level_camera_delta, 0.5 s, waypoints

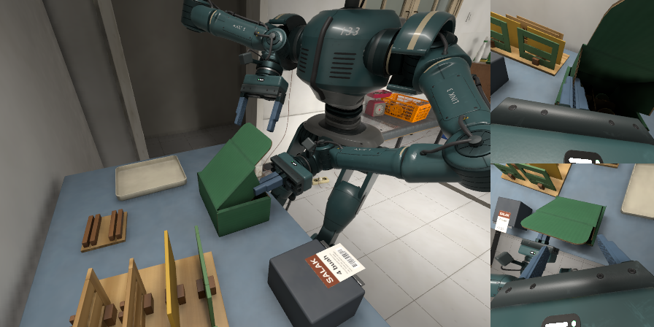R 24 233 578, -27 84 -47, -80 7 59, 92. L 30 343 446, -87 17 -46, -48 -8 88, 2. Base. Camera 444, 0 52 85, 100 0 0

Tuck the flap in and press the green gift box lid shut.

R491471482516437481515 L500501500500500500498 B500500500
